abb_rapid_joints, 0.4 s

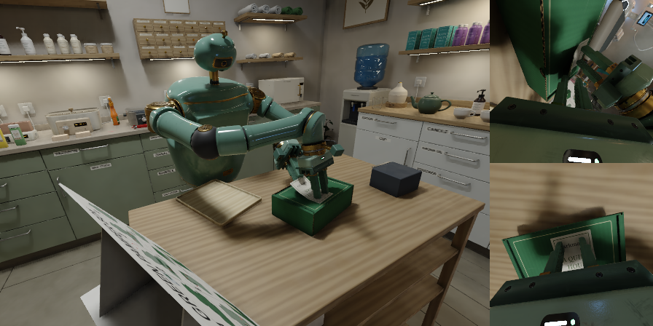R joints 98 9 -80 71 103 -109 -82, 636 -28 89, 25 -1 -97, -5 -100 0, 30. L joints 72 26 -74 123 36 -85 9, 548 -21 112, 77 -45 -46, 51 -2 86, 14. Torso joints 208. Camera 922 -598 444, -68 63 -38, 70 72 -5
T_ROB_R: MoveAbsJ [97.7,8.9,-80.0,70.9,103.1,-109.2,-81.9], vmax, fine, tool0;
T_ROB_R: g_MoveTo 30.0;
T_ROB_L: MoveAbsJ [71.7,26.1,-74.4,123.0,35.9,-84.6,9.5], vmax, fine, tool0;
T_ROB_L: g_MoveTo 14.1;
Set_torso [208.3];

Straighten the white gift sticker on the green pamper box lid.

T_ROB_R: MoveAbsJ [97.7,8.9,-80.1,70.9,103.1,-109.3,-81.9], vmax, fine, tool0;
T_ROB_R: g_MoveTo 30.1;
T_ROB_L: MoveAbsJ [75.8,40.3,-68.1,129.5,53.0,-80.2,3.5], vmax, fine, tool0;
T_ROB_L: g_MoveTo 25.1;
